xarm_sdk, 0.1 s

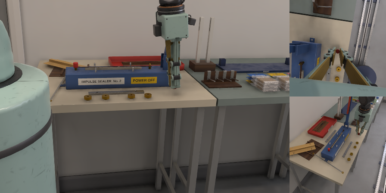R 517 -531 55, 2 -13 -99, -100 -1 -2, 17. Base. Camera -530 -194 408, 91 -20 -36, -20 -98 4
arm.set_servo_cartesian([516.7, -530.6, 54.9, -179.1, -7.3, -89.7])
arm.set_gripper_position(80)
base.move(0.0, 0.0, 0.0)

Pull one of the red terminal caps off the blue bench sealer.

arm.set_servo_cartesian([514.5, -532.5, 32.9, -179.8, -8.0, -89.6])
arm.set_gripper_position(39)
base.move(-0.2, 0.0, 0.0)
